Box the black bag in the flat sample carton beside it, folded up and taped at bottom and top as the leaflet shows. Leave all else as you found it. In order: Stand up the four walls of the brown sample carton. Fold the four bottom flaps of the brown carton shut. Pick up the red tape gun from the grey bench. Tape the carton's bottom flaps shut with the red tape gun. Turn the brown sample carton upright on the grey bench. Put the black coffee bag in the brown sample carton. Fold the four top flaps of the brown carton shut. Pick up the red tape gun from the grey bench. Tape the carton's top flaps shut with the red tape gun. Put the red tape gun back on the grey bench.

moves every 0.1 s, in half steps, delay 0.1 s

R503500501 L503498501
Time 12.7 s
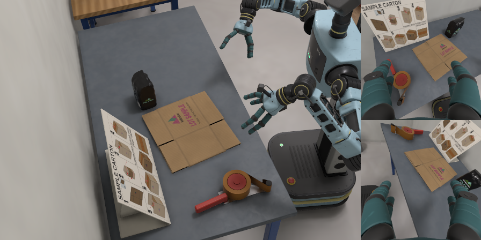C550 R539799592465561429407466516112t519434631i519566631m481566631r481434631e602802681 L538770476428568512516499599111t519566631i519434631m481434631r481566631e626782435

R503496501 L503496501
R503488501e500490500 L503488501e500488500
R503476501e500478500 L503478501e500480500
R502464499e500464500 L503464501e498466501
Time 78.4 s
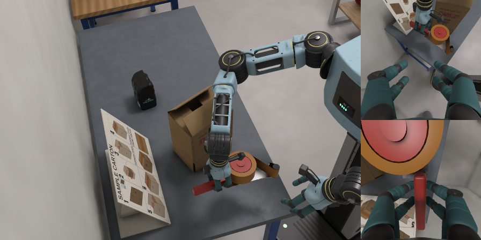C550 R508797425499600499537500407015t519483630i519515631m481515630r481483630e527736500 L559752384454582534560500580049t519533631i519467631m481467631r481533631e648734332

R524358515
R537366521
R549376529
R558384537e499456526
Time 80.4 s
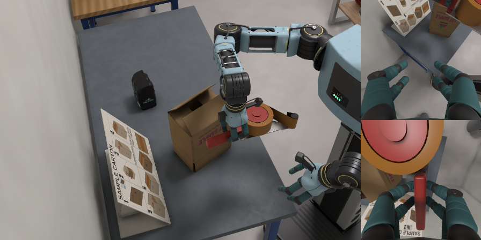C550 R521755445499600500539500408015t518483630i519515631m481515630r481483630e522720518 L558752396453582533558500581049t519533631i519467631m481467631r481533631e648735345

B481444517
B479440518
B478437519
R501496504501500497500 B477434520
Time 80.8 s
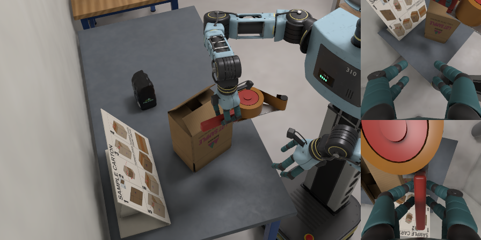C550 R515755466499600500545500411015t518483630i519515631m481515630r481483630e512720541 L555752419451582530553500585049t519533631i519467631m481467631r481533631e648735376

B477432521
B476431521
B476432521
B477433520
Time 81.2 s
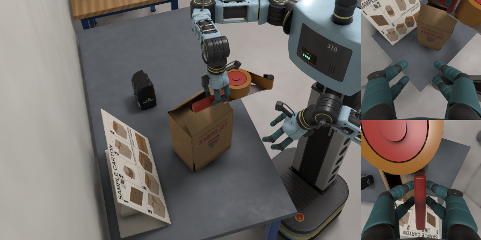C550 R509755486500600500549500413015t518483630i519515631m481515630r481483630e503720557 L552752441450582528548500587049t519533631i519467631m481467631r481533631e647735399

B478436519
B479440518
B481445517
Ri500463475 B483450516
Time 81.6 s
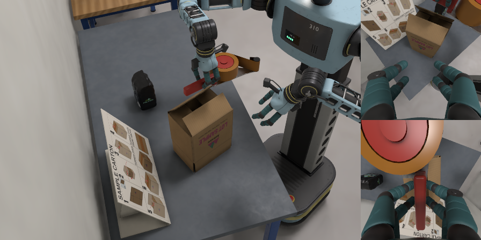C550 R501755506500600500554500416015t518483630i519515631m481515630r481483630e491720577 L546752464449582525544500590049t519533631i519467631m481467631r481533631e644735427

B485456514
B487463511
B489471508
B492479506
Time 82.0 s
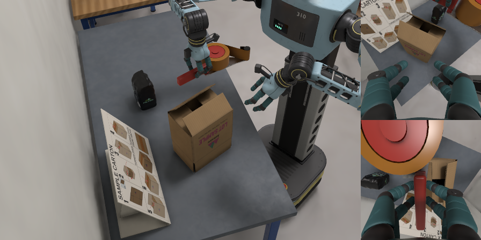C550 R495755520500600500557500418015t518483630i519515631m481515630r481483630e481720592 L542752480448582522540500592049t519533631i519467631m481467631r481533631e641735450

R506496498 B496488504
hold
hold
hold
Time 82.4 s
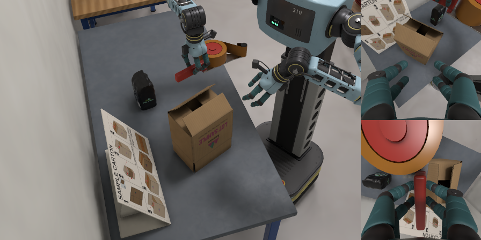C550 R494755522500600500558500419015t518483630i519515631m481515630r481483630e479720594 L541752481447582522539500592049t519533631i519467631m481467631r481533631e640735453

hold
hold
hold
hold
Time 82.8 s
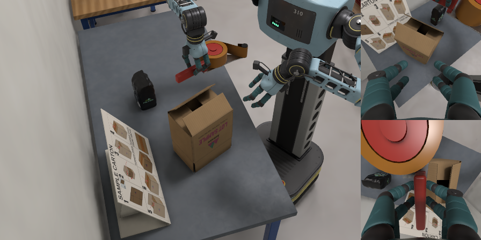C550 R494755522500600500558500419015t518483630i519515631m481515630r481483630e479720594 L541752482447582522539500592049t519533631i519467631m481467631r481533631e640735453

hold
hold
hold
hold
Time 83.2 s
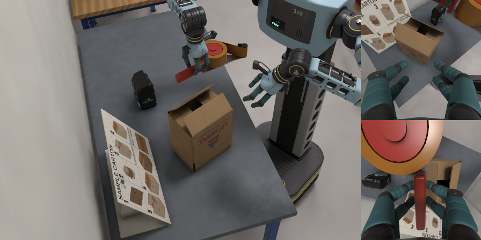C550 R494755522500600500558500419015t518483630i519515631m481515630r481483630e479720594 L541752481447582522539500592049t519533631i519467631m481467631r481533631e640735453

hold
Lt500506501i500494501m500495501r500505501
Lt500524500i500476500m500476500r500524500
Lt500545492i500455493m500456493r500544493
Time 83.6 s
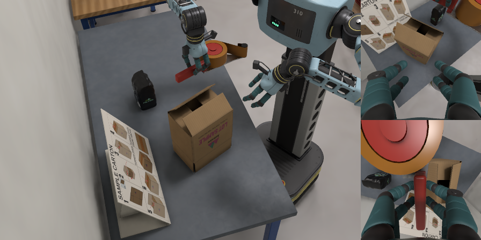C550 R494755522500600500558500419015t518483630i519515631m481515630r481483630e479720594 L541752482447582522539500592056t519537632i519464631m481464632r481536632e640735453

Lt500550483i500451485m500448482r500552482
Li500460481m500461482r500540481
Lt500519487m500477485r500523485
hold
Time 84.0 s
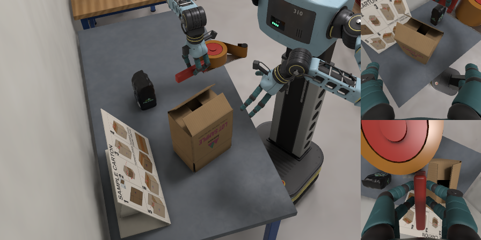C550 R494755522500600500558500419015t518483630i519515631m481515630r481483630e479720594 L541752481447582522539500592111t518589617i519413618m481412618r481588618e640735453

hold
R475484471481514500500 L486450515506486494500m500496497
R446470443458528502500 L470402528512470485500
R416456419440540504500 L450364543517454477500
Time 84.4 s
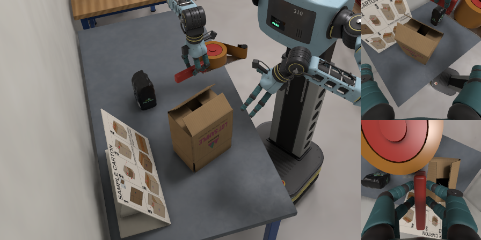C550 R492754518499600492554494416015t518483630i519515631m481515630r481483630e479720595 L540747483448583522534497594111t518595613i519407614m481406613r481592615e635733452

R396450416431544508500 L435358555516444473500
R381444417428544513500 L418388563513434470500
R375438423426540518500e499510534 L407432567506426470500
R367438430425536522500e498512537 L401498561500424475500
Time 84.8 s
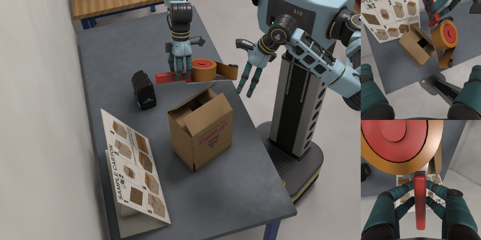C550 R477748505489592462537468413015t518483630i519515631m481515630r481483630e479721598 L530730489455588515506486599111t518595613i519407614m481405613r481592615e617723453

R362438441425532527500 L399558551493428481500e380464557
R359442450425526533500 L403606539489436487500e405500551
R359450461424520538500 L411634530487444494500e419518548
R363464474426512543500 L421650522485450499500
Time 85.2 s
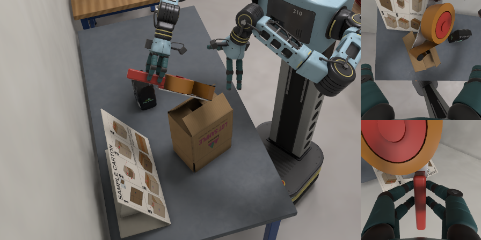C550 R454739495469568434530441425015t518483630i519514631m481515630r481483630e479723604 L514738497464593497467490594111t518595613i519407614m481405613r481592615e597715461

R372480486430502548500 L426656518484456503500
R389504499438492552500 L431660514483460506500
R410522509449484552500 L436654512482464509500
R445526511465484540500 L455614510486474507500
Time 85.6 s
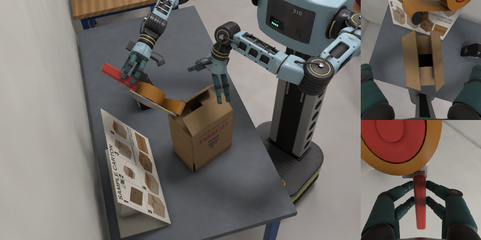C550 R433736491455531416546427449015t518483630i519514630m481515630r481483630e479730610 L502762499468593481445498584111t518595613i519407614m481405613r481592615e586721469

L477568506
hold
R505498502495498504500
hold
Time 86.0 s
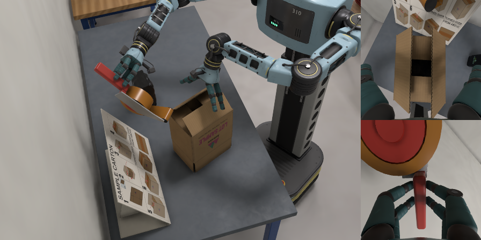C550 R428739493457515411559430460015t518483630i519514630m481515630r481483630e481735613 L497773500468591473438501578111t518595613i519407614m481405613r481592615e581727474

L504500501501500502500
R503498501497500499500 L503500501
hold
hold
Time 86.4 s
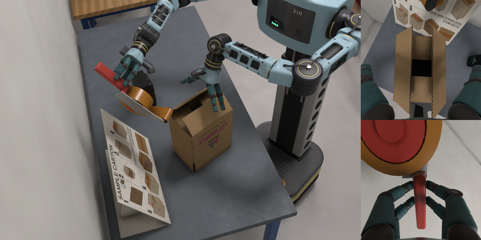C550 R428739493457514411559429461015t518483630i519514630m481515630r481483630e481735613 L497773500467591474438500578111t518595613i519407614m481405613r481592615e581727474

hold
hold
R508496499 L506498500
R511494500 L506498498
L508498497
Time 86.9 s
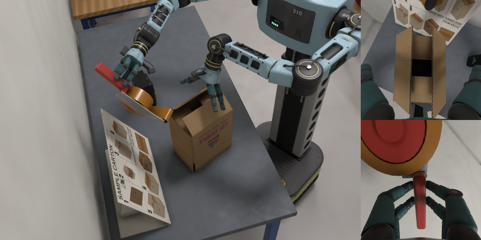C550 R428739493457513411559429461015t518483630i519514630m481515630r481483630e481736613 L497773500467591474438500578111t518595613i519407614m481405613r481592615e581727474

hold
R508496499 L506498500
hold
hold
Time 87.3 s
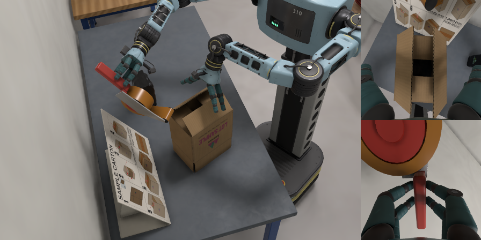C550 R428738493457513411559429461015t518483630i519514630m481515630r481483630e481736613 L497773499467591474438500578111t518595613i519407614m481405613r481592615e581727474

hold
R505500502498500501500 L505532502500502500500e502506499
R505502502498498501500 L508564504
R503504503499496503500 L510580503
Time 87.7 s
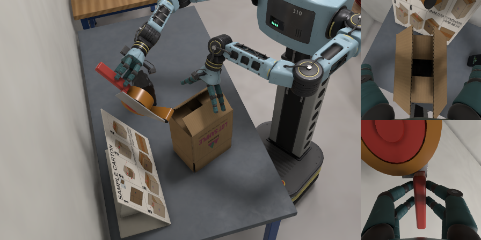C550 R429738492457513411559429461015t518483630i519514630m481515630r481483630e481736613 L497775500467591474438500579111t518595613i519407614m481405613r481592615e581727474

R501506502499496503500 L507576502500502500500t500497502i500501500m500502501r500499500
R501504502497496503500 L507558502t500496504i500506505m500505505r500494505
R501504504497498503500 L504542501t500495503i500505503m500505503r500495503
R503504503497496503500 L504526501t500489507i500506503m500512507r500494503
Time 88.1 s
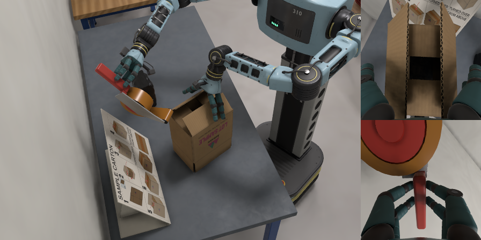C550 R428740493459511410561430463015t518483630i519514630m481515630r481483630e481736613 L498787500467591474439500579111t518591615i519411617m481408615r481589617e582732474

R503506503 L504512499501502502500i500505503
R503506503499496503500 L507504489499516503500t500494503i500506503m500505502r500502499
R503506503499496503500 L508502480497530503500t500498501i500505504m500504503r500494504
R503506501497496503500 L508502469498542505500t500499501i500507504m500506504r500491505
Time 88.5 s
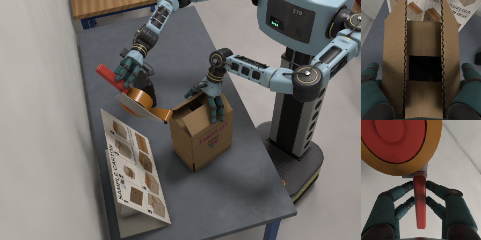C550 R428741493460510409563431465015t518483630i519514630m481515630r481483630e481736613 L498789499466591475442500581111t519581621i519418621m481416620r481587618e582734474

R503506501 L509500465498548505500t500499501r500490506
R503506501497496503500 L510500462498550505500e545496461
R503504501 L510500462498552505500i500497498m500505503r500495503e544494463
R501504504498496505500 L508500463498552507500m500506503r500494503e547494464
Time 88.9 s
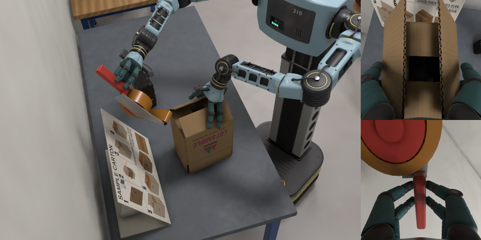C550 R427742493462508408566432467015t518483630i519514630m481515630r481483630e481736614 L499789494458589485466500594111t519580622i519422624m481415619r481585619e590733466

R501506504 L507500461498552507500i500497498m500507504r500493504
R501506504 L507500461498552507500m500508504r500492504
R503506501499496503500 L507500461498552507500m500509505r500492505
R503506501499496503500 L506500462498552507500m500510505r500491505
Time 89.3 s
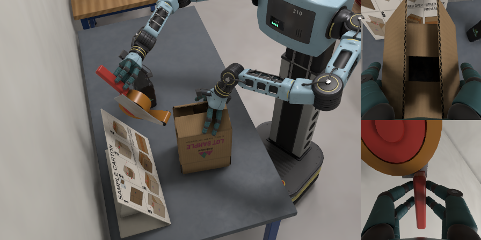C550 R427744494463507407567433469015t518483630i519514630m481515630r481483630e481736614 L499788489453588495489500599111t519580622i519420622m481416620r481584620e595733463

R503504501497496503500 L506500464500550506500t500507496i500493496m500502502r500498502
R503506501497496503500 L505496473499536504500m500501501r500498501
R503506501497496503500 L505486483t500491506i500507505m500503502r500497502
R503504503 L504458492t500489507i500512508m500501501r500499501
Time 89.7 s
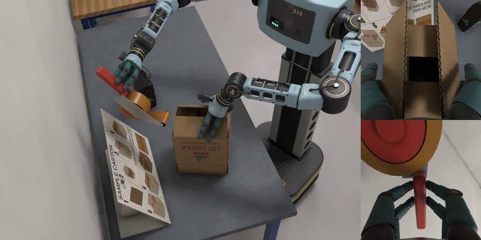C550 R426745494465505406569434471015t518483630i519514630m481515630r481483630e481735614 L500788485451587506513500599111t518586619i519415619m481415619r481585619e600734460

R503504503499496503500 L504428499501504502500t500491505m500501500
R504502505499498503500 L509412501t500490505i500511506m500499499r500501499e502458493
R503502503499498503500 L515412501t500486505i500514505r500501499
R505502502499498503500 L518414498i500513504
